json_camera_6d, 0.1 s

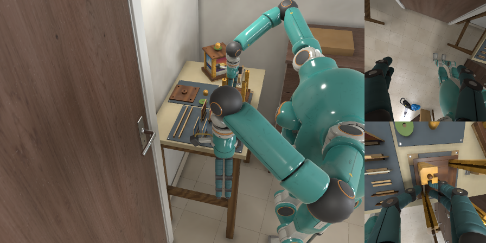R 249 -176 1688, 7 64 77, 31 -74 59, 14, tips 0 -16 146, 12 15 147, -12 15 146. L 108 131 892, 5 74 67, 7 -67 74, 126, tips 0 75 145, 12 -74 147, -12 -74 147. Base. Camera 1111, -5 -75 -66
{"right": {"position": [0.249, -0.176, 1.688], "rotation": [-0.946, -0.198, 0.255, 0.315, -0.743, 0.591], "gripper": 0.014, "thumb": [0.000, -0.016, 0.146], "index": [0.012, 0.015, 0.147], "middle": [-0.012, 0.015, 0.146]}, "left": {"position": [0.108, 0.131, 0.892], "rotation": [-0.997, -0.006, 0.083, 0.065, -0.669, 0.740], "gripper": 0.126, "thumb": [0.000, 0.075, 0.145], "index": [0.012, -0.074, 0.147], "middle": [-0.012, -0.074, 0.147]}, "base": [0.000, 0.000, 0.000]}

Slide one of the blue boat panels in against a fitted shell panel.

{"right": {"position": [0.247, -0.209, 1.658], "rotation": [-0.946, -0.195, 0.258, 0.314, -0.743, 0.592], "gripper": 0.014, "thumb": [0.000, -0.016, 0.146], "index": [0.012, 0.015, 0.147], "middle": [-0.012, 0.015, 0.146]}, "left": {"position": [0.108, 0.131, 0.892], "rotation": [-0.997, -0.006, 0.083, 0.065, -0.669, 0.740], "gripper": 0.126, "thumb": [0.000, 0.075, 0.145], "index": [0.012, -0.074, 0.147], "middle": [-0.012, -0.074, 0.147]}, "base": [0.000, 0.000, 0.000]}
